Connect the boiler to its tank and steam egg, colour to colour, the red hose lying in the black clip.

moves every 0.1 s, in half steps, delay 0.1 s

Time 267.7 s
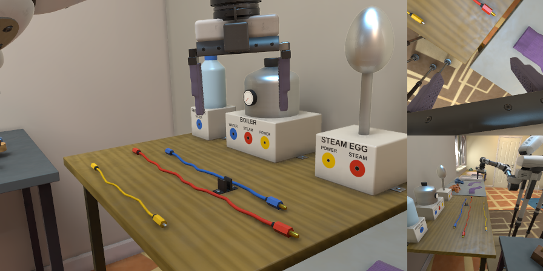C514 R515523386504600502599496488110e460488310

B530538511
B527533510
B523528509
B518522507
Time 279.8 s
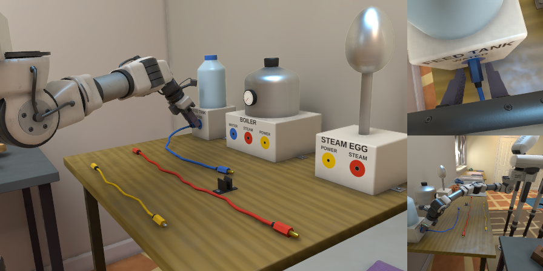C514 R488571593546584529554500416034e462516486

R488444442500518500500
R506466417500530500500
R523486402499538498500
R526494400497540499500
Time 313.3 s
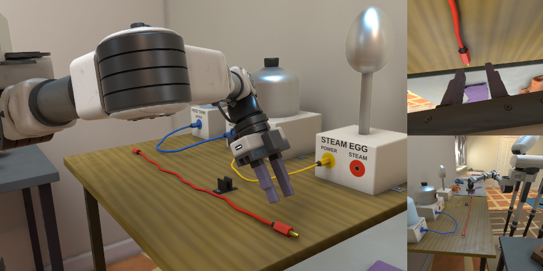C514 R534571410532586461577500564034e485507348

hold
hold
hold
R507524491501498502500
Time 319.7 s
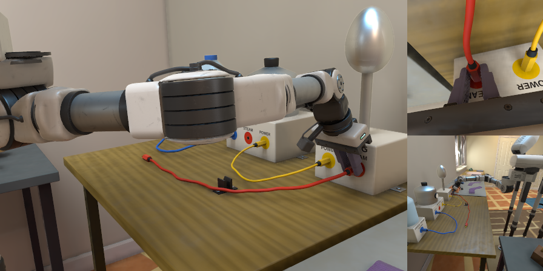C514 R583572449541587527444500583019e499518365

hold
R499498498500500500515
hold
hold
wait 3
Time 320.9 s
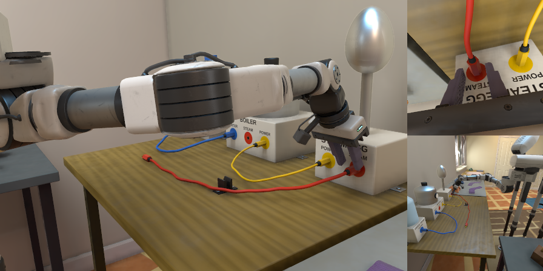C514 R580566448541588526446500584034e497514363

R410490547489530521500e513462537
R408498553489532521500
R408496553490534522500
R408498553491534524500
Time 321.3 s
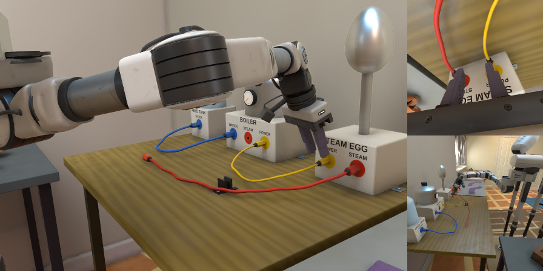C514 R562562455533593514463500593034e498506368

R408498553494532525500
R407500556496532524500
R407498556498532524500
R407498556498532524500
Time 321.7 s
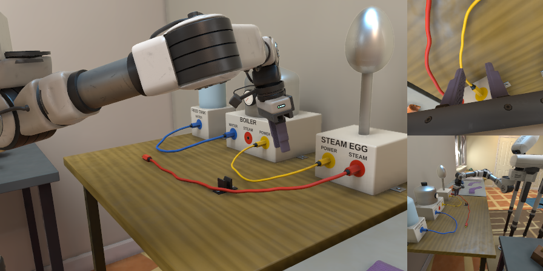C514 R543561466520598503485500599034e502501379

R407500556498532524500
R408500557500532523500
R408500557503532524500
R407500558504532523500
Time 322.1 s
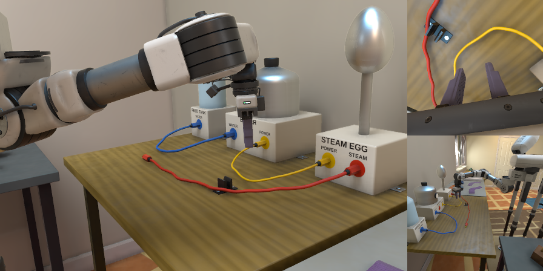C514 R524561477503600499508500600034e504501389

R408500560506532525500
R408502560507532524500
R408504560507534524500
R408508560509534523500
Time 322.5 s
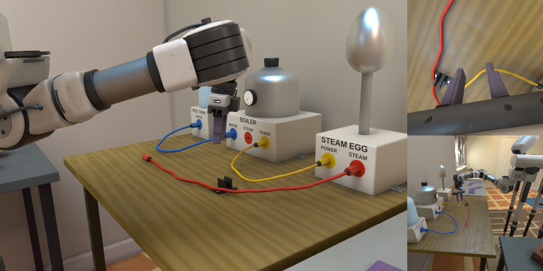C514 R505561490487599504531500595034e506503396

R412510560510532520500
R416512558511530519500
R419514556511528519500
R422518556513528518500
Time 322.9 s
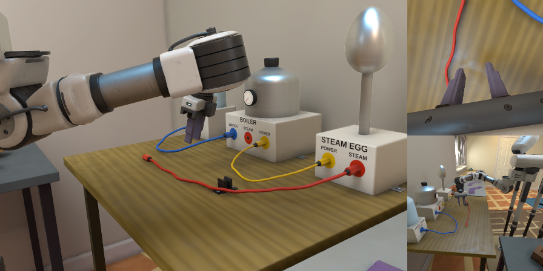C514 R487563502475596515552500586034e507507402

R422522556512528516500
R424522555514530515500
R424524555515530514500e501510525
R425526554515528514500
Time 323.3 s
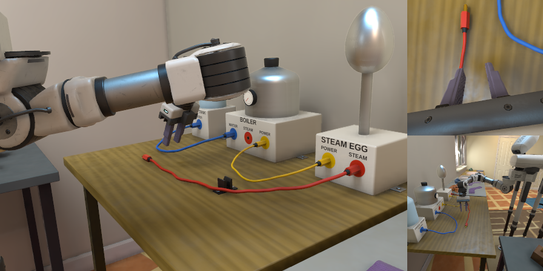C514 R471567513468590529568500573034e508511407

R425526554517528513500
R430524551516526511500
R454514532511516507500
R482504513505506504500
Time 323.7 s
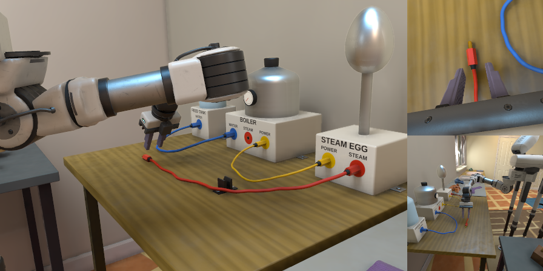C514 R455573524467583545581500559034e508512414

hold
hold
hold
hold
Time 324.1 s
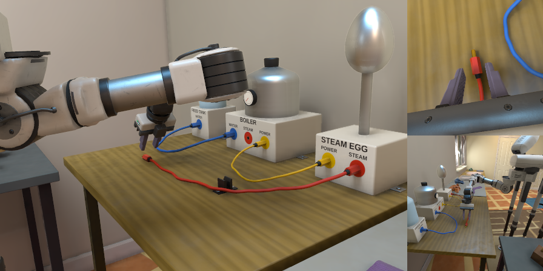C514 R453573526467582547582500557034e508512415

R493526509499502498500
R485550518
R486554515
R494540506
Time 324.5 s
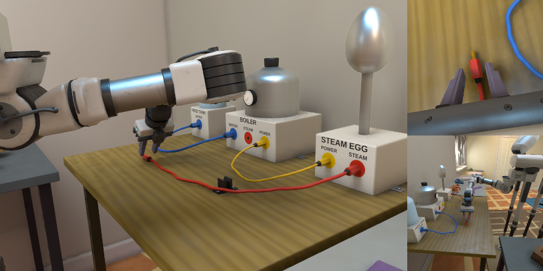C514 R451580528468582547583500556034e508514418

R500522500
hold
hold
R500500500500500500466
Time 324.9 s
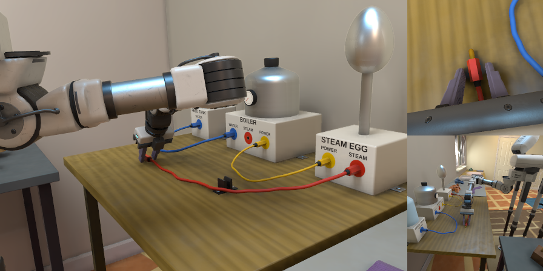C514 R451584528468582547583500556034e508516420

hold
hold
hold
hold
hold
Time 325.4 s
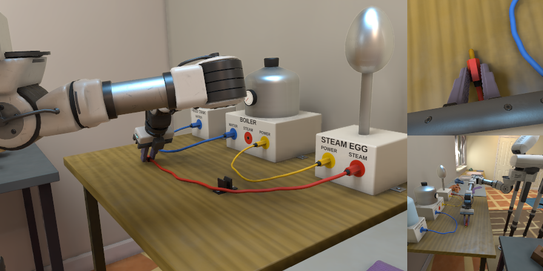C514 R451584528468582547583500556020e508516420

hold
hold
R507466500500504500500
R517436501500510500500
R535430500500522500500
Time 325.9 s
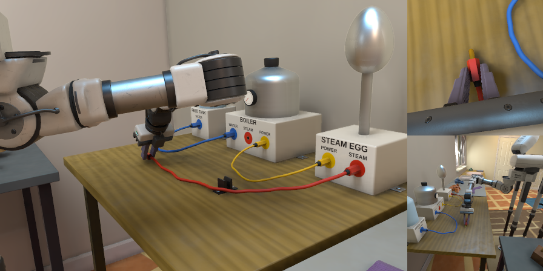C514 R452579528469582548584500554019e508515420

R549446501500534500500
R559456502500540500500
R561458501500540500500
R563464500500540500500
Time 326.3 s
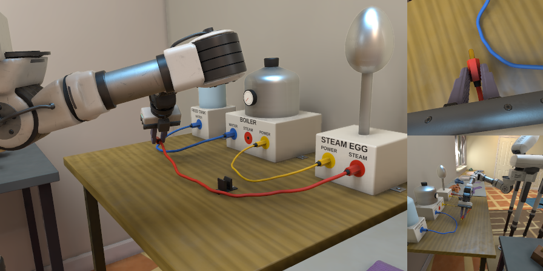C514 R462568528481582554594500533019e507505415

R562470498500540500500
R560478499499538498500e493474485
R560482499499538498500e500500488
R562488498499540498500e502506492
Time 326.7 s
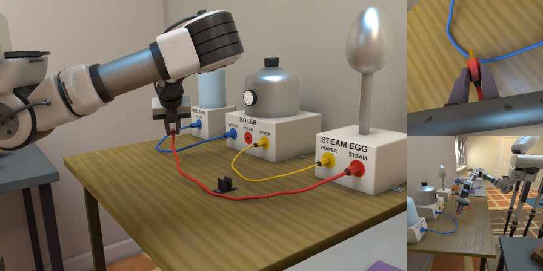C514 R474563528496582557600500507019e505498410

R562494498500540500500e499494494
R562496498500540500500e496484500
R561500496500540500500
R561504496499540498500
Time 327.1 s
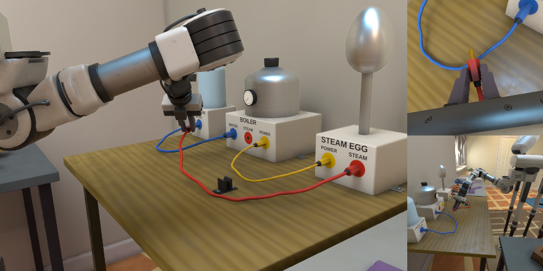C514 R487561528512582556598500478019e505497409

R561506496499538498500e502510508
R560508494499538498500e508530509
R560512494500540500500
R560516494500540500500
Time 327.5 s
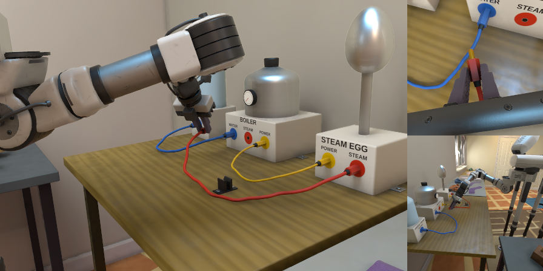C514 R499563527527582550588500452019e505499410

R560520494500540500500
R557526494500540500500
R559528493499540498500
R559530493497540499500
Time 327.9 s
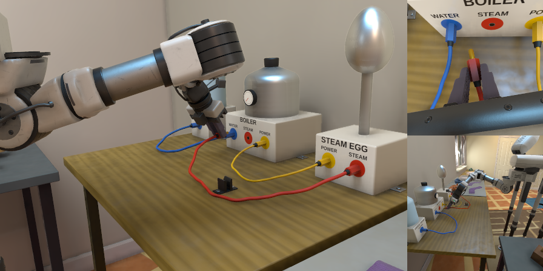C514 R512567526540582541571501429019e506501414

R554526493500536500500
R535518496500524500500
hold
hold
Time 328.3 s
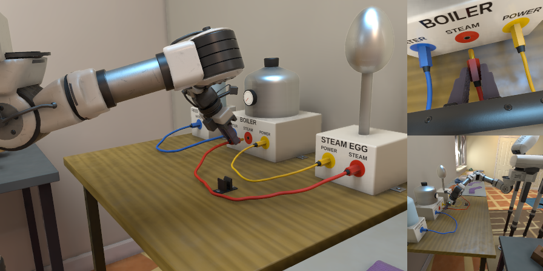C514 R521571525548582531554500416019e506504419

hold
hold
R511498510
R520498518500502500500
R523500519
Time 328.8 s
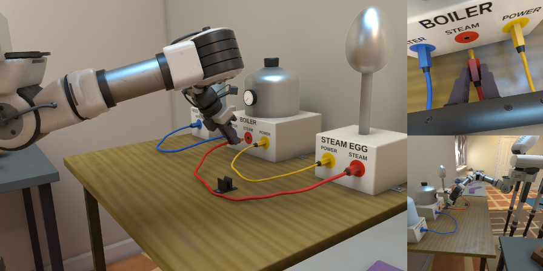C514 R521571526548582531554500416019e506504419

R520500514
R519498512
R523498514
R529500517
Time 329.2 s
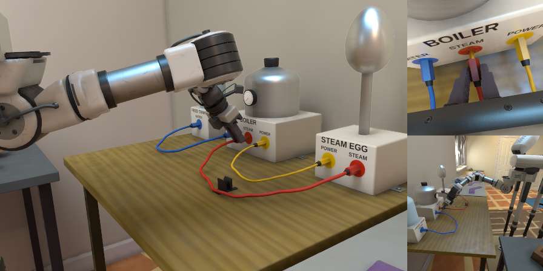C514 R525571529548582530554500416019e506506422

R530500519
R523500514
hold
R514498508
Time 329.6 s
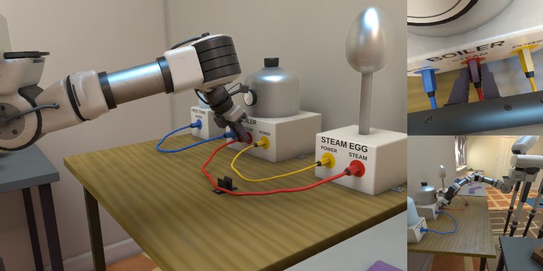C514 R529571531547583530554500416019e505507425

hold
R513498506
R505498501
R499498498
R498498497
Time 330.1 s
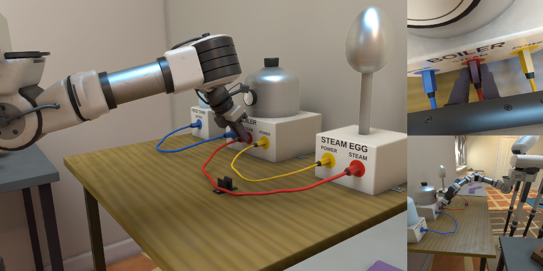C514 R529571531547583530554500416019e506507425

hold
hold
R498498497500500500515
hold
hold
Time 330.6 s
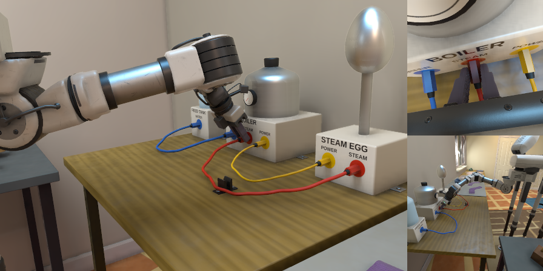C514 R529571531548582531554500416019e506507424

hold
R496496498
R484470489
R471444475500496500490
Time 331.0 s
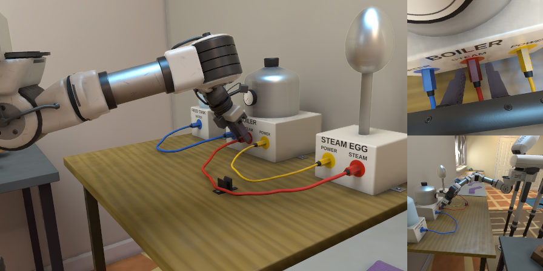C514 R529571531548582531554500416034e506507423

R471446459500482500500
R480470444498470501500
R489488439498462504500
R492496440498460504500
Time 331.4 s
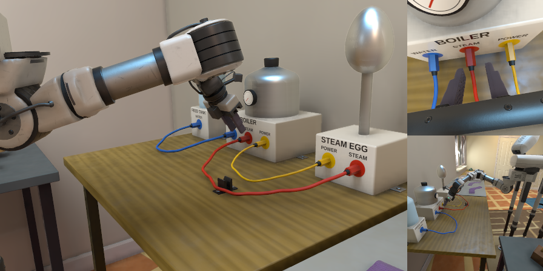C514 R523562523544582535563500422034e506501413

R493498441499460503500
R493498441499460503500
R493500439499462503500
R493500439497462502500
